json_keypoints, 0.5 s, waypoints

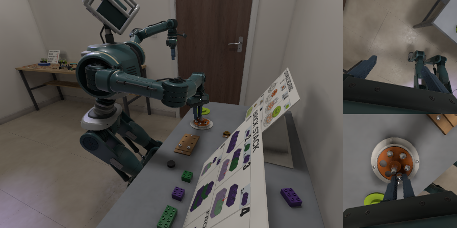R 442 -37 34, 0 0 -100, -86 -51 0, 14. L 299 424 275, 0 0 -100, 0 -100 0, 110. Base. Camera 384 -884 490, -9 89 -46, 100 7 -6
{"right": {"points": [442.1, -36.2, 154.0, 456.4, -28.1, 33.9, 427.1, -45.3, 34.1]}, "left": {"points": [299.5, 424.3, 394.6, 299.4, 359.2, 274.6, 299.4, 489.2, 274.5]}, "base": [0.0, 0.0, 0.000]}

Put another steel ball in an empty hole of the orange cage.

{"right": {"points": [442.2, -36.1, 147.9, 462.7, -24.5, 27.8, 421.3, -48.8, 28.0]}, "left": {"points": [299.4, 424.3, 394.6, 299.3, 359.2, 274.6, 299.3, 489.2, 274.5]}, "base": [-0.1, -0.2, 0.000]}
